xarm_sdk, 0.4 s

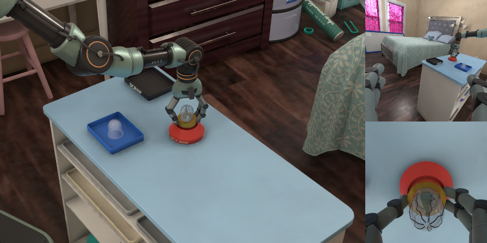R 485 -537 62, 1 0 -100, 76 -65 1, 51, tips 0 -34 145, 12 34 146, -12 33 146. L 495 356 225, 39 -92 -7, -91 -39 9, 126, tips 0 75 145, 12 -74 147, -12 -74 147. Base. Camera -797 -1260 1201, 68 39 -62, 50 -86 1
right.set_servo_cartesian([485.2, -536.6, 62.5, 179.6, -0.1, 49.5])
right.set_gripper_position(342)
right.move_thumb(0.0, -34.4, 145.1)
right.move_index(11.5, 33.8, 146.4)
right.move_middle(-11.5, 33.2, 146.2)
left.set_servo_cartesian([494.7, 356.5, 224.6, 128.4, -83.6, -15.2])
left.set_gripper_position(850)
left.move_thumb(0.0, 75.1, 145.4)
left.move_index(11.5, -74.1, 146.5)
left.move_middle(-11.5, -74.1, 146.5)
base.move(0.0, 0.0, 0.0)

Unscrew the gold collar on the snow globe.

right.set_servo_cartesian([486.9, -535.8, 61.8, 179.8, 0.2, 102.8])
right.set_gripper_position(241)
right.move_thumb(0.0, -14.3, 140.1)
right.move_index(11.5, 17.8, 143.4)
right.move_middle(-11.5, 18.2, 143.2)
left.set_servo_cartesian([495.3, 356.0, 224.5, 128.7, -83.6, -15.6])
base.move(0.1, 0.1, 0.0)
